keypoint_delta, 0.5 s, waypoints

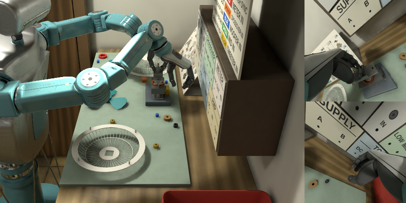R 104 644 1112, 0 100 0, 98 0 -19, 24, tips 15 28 124, 24 66 125, 6 66 126. L 31 707 1354, 2 100 -1, -98 2 -20, 17, tips 15 -31 124, 24 -62 125, 6 -63 125. Base. Camera 1671, 0 54 84, 100 -1 0

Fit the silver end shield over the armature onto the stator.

R500500500496500501504500499t500500500i500500500m500500500 L501513501514499503485500497t502485495i499508497m500505498 B500500500
